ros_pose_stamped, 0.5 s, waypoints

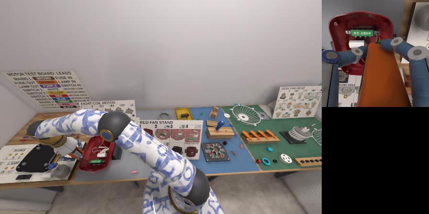R 360 508 1010, 1 0 -100, 67 74 1, 35, tips 0 -21 144, 27 2 145, -22 18 144. Base. Head -15 45. Camera 17 129 1612, 68 -18 -71, -26 -97 0
pose: {position: {x: 0.3597, y: 0.5083, z: 1.0096}, orientation: {x: 0.358, y: 0.934, z: 0.002, w: 0.007}}
gripper: {position: 0.0350}
thumb: {thumb_x: 0.0000, thumb_y: -0.0210, thumb_z: 0.1445}
index: {index_x: 0.0267, index_y: 0.0024, index_z: 0.1447}
middle: {middle_x: -0.0224, middle_y: 0.0181, middle_z: 0.1441}
base: {forward: 0.0000, left: 0.0000, turn_left: 0.000}
head: {pan: -0.263, tilt: 0.787}

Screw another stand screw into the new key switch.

pose: {position: {x: 0.3605, y: 0.5081, z: 1.0010}, orientation: {x: 0.359, y: 0.933, z: -0.002, w: 0.008}}
gripper: {position: 0.0206}
thumb: {thumb_x: 0.0000, thumb_y: 0.0014, thumb_z: 0.1323}
index: {index_x: -0.0108, index_y: -0.0064, index_z: 0.1235}
middle: {middle_x: 0.0007, middle_y: -0.0006, middle_z: 0.1299}
base: {forward: 0.0001, left: 0.0001, turn_left: 0.000}
head: {pan: -0.260, tilt: 0.786}
